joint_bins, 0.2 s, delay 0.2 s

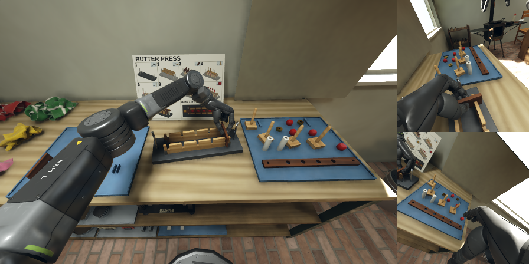R joints 4 82 48 119 88 -98 24, 370 -435 259, 0 0 -100, 100 0 0, 96, tips 15 -12 123, 21 106 124, 4 106 125, -13 107 122, -28 104 102. L joints 91 9 -79 47 120 -74 -33, 570 -50 81, -41 -16 -90, -30 95 -3, 3, tips 15 -37 124, 23 -54 125, 6 -55 125, -10 -43 56, -22 -42 51. Torso joints 192. Base. Head 6 37. Camera 154 6 496, 69 8 -72, 10 -99 -2

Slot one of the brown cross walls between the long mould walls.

128 128 128 128 128 128 128 255 128 128 128 128 128 128 128 128 128 128 128 128 128 128 128 126 128 128 127 127 129 127 0 128 130 129 128 128 128 128 127 129 128 128 128 128 128 128 128 128 128 128 128 128
